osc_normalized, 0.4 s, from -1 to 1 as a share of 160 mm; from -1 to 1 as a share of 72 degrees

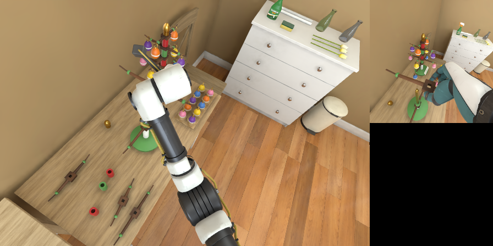R 571 -608 415, 45 1 -89, 2 -100 0, 18, tips 15 23 124, 15 67 125, 7 45 63, -10 43 56, -22 42 50. Base. Camera 342 -233 904, 14 -52 -84, -86 -49 16

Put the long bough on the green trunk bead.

[0.070, 0.021, -0.007, 0.001, 0.001, -0.007, 0.95, 0.000, 0.000, 0.000, 0.000, 0.000, 0.000, 0.000, 0.000, 0.000, 0.000, 0.000, 0.000, 0.000, 0.000, 0.000, 0.000, 0.000, 0.000]
